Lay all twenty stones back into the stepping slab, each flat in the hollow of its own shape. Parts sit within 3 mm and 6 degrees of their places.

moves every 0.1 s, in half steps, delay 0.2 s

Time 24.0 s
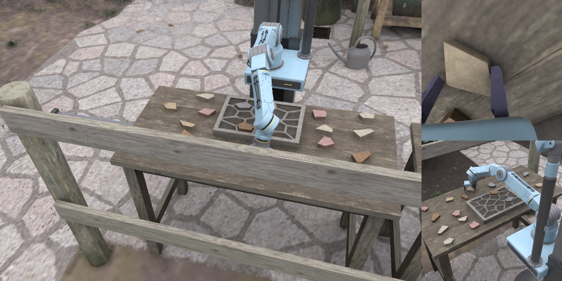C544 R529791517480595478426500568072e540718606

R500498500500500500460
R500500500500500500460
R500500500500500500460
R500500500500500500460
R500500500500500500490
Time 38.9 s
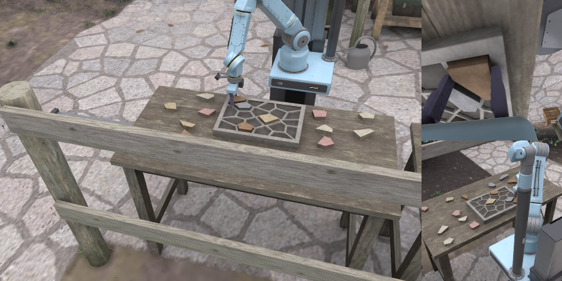C544 R512783624500600499527501596055e538665662

R423500543500514500500
R404506558500518500500
R397522562502518499500
R402532559502516499500
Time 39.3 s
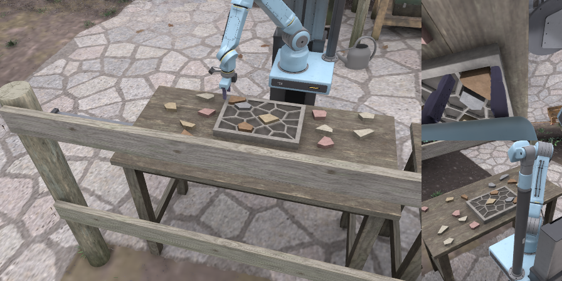C544 R502779630500600499533501594055e535664669

R424530545500514500500
R452522530501510502500
R478512514501504502500
hold
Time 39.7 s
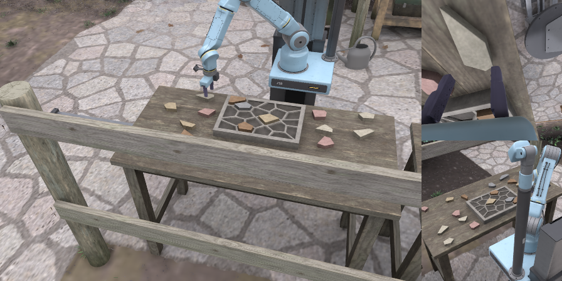C544 R481784642501600500545500589055e524672675

hold
hold
R499516498
R499532498
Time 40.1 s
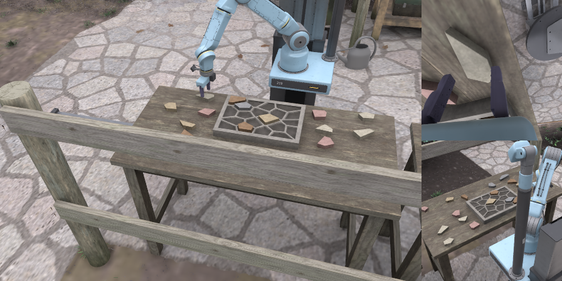C544 R479785644500600500547500588055e522674676

R499534498498500501500
R500522500498500501460
R500510500500500500460
R500504496500500500460
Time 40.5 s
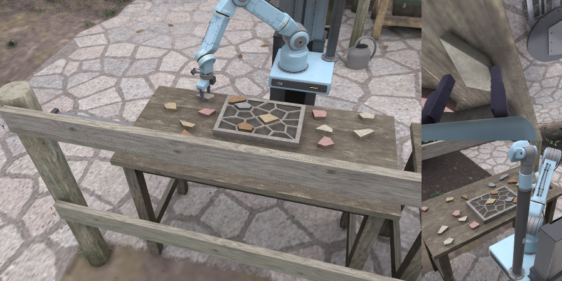C544 R478791644500600500547501588055e520677674

R501500497500500500460
R499500498500500500490
R499500498500500500490
R500500500500500500490
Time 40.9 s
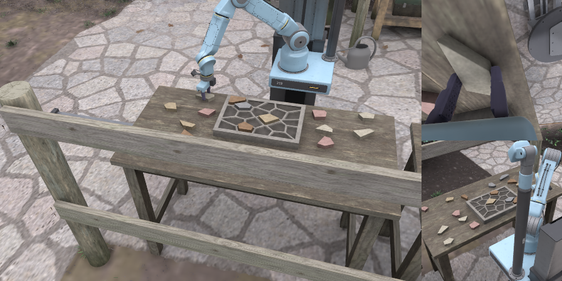C544 R478792644500600499547501588042e519678674

hold
hold
R508478486
R517456471500502500500
R533436444
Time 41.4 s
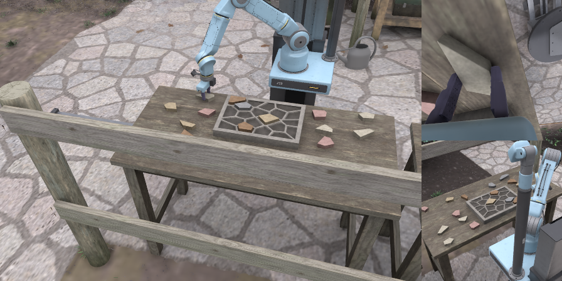C544 R478792643500600500547500588042e519678674

R544430423500504500500
R551450412500504500500
R555474407500504500500
R556492404499504498500
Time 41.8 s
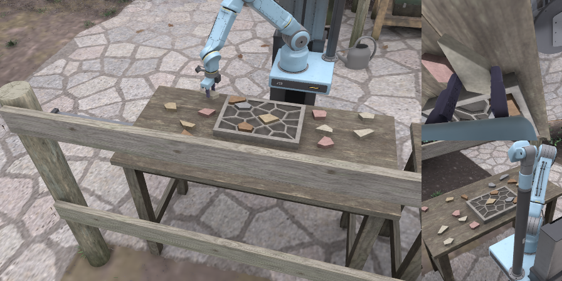C544 R486778630499600499549501587042e527670669

R555498407499504498500
R553500408500504500500
R555500407500504500500
R553500411499504498500
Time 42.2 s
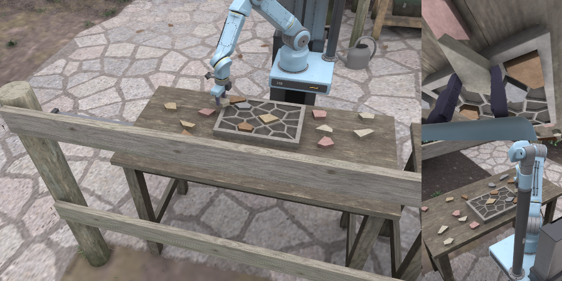C544 R499777609500600499552500586042e534670657

R548500418499504498500
R536498437
R522498463498502501500
R508500483
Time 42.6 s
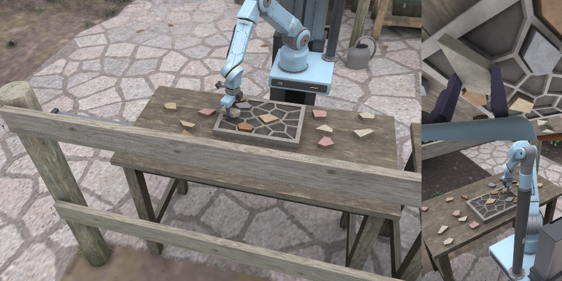C544 R510777590501600499554500584042e539672645

R501500494
R500498500500500500500
R500498500
R500500500
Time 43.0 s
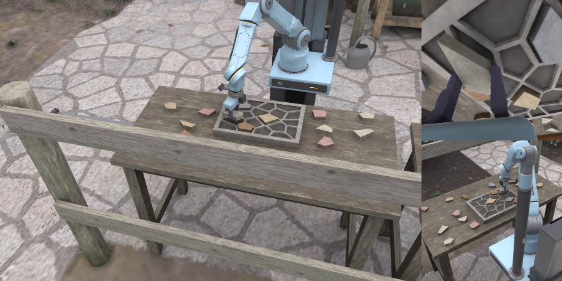C544 R512777587501600499555501584042e541673642

R500510500
R502520499497498499500
R502528499
R501528502
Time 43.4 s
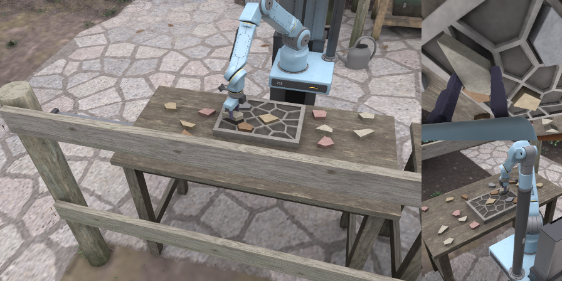C544 R512778587501600498554501584042e540674642

R501522502
R500514500
hold
hold
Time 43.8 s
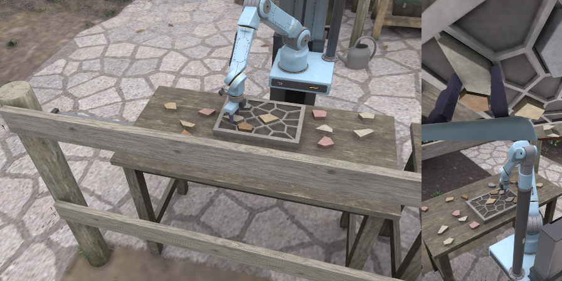C544 R513783587501600498554501584042e538676640

hold
R500502500502500499510
R500502500502500499503
R500502500500500500500
hold
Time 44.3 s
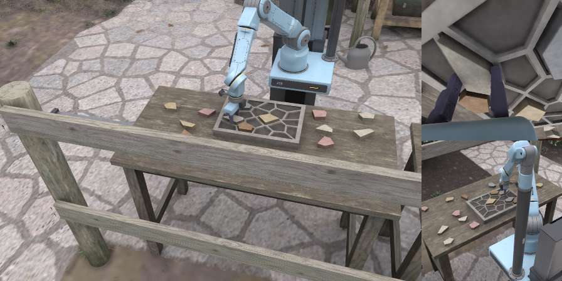C544 R513784587501600498554501584042e538677640

hold
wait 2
R501480502
R497464502
R478468502500498500500
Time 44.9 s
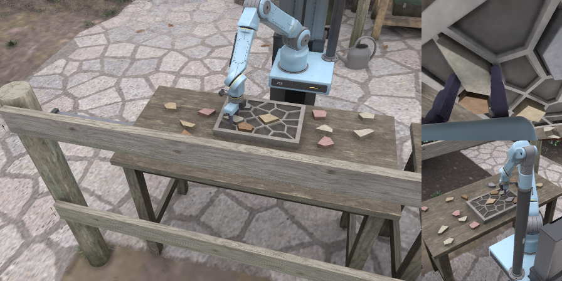C544 R513784587501600498554501584045e538677640

R453484501500496500489
R423496501500494500500
R400500501501494502500
R391502502503494501500
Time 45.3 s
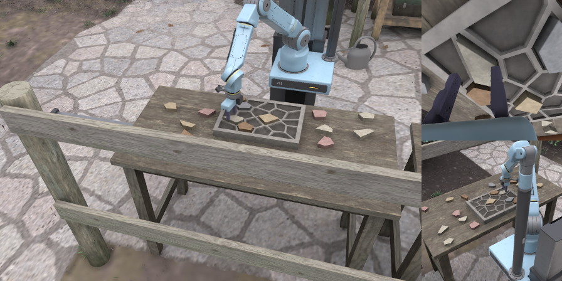C544 R509778587501600498553501585045e537676642

R388502502500492500500
R388506502500492500500
R386512503501492502500
R395524502501492502500
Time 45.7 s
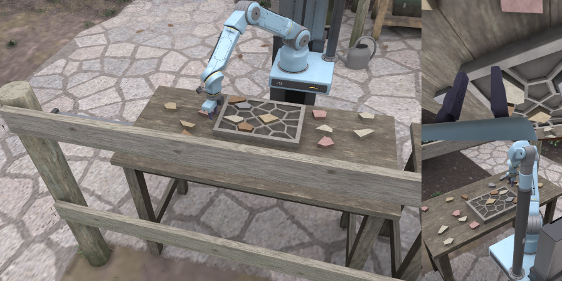C544 R485778587501600499548501588034e526686643

R408534503501494502500
R437532501501496502500
R469520500
R490508499
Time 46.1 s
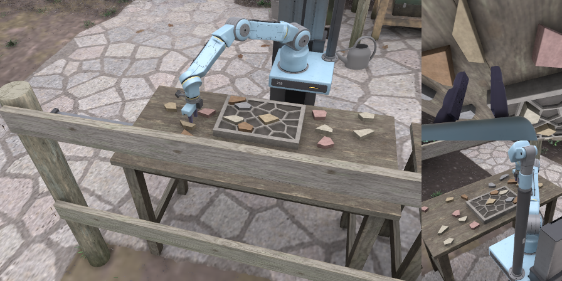C544 R462783587501600500543500590034e516705641

R497502499
hold
hold
R499516498
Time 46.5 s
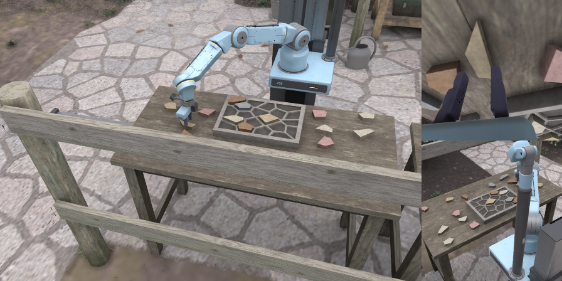C544 R457786587500600500542500591034e514710640

R499532498498500501500
R500532500
R500520500
R498510497
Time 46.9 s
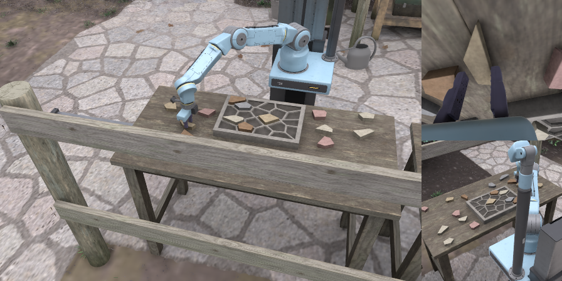C544 R457790587500600500542500591034e514712640

hold
R499500498
R499500498500500500466
hold
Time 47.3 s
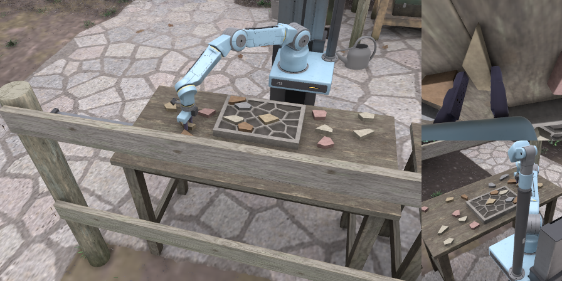C544 R457792587499600499542501591034e513714639

hold
hold
hold
hold
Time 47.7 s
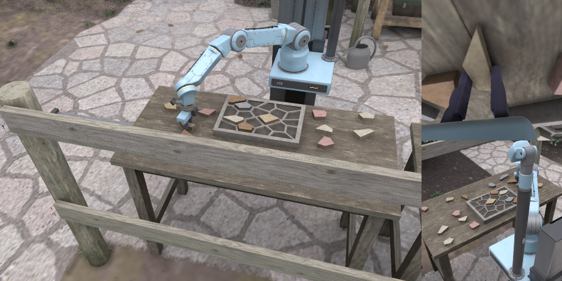C544 R457792586500600499542501591027e513714639

hold
hold
R514478496500512500500
R531454490500526500500
R556432480500546500500
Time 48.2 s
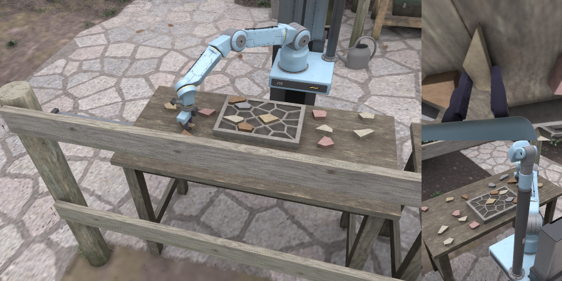C544 R457792586500600500543501590026e513714639

R576428471502566499500
R589436466502578499500
R592458466501580502500
R592480466501582502500
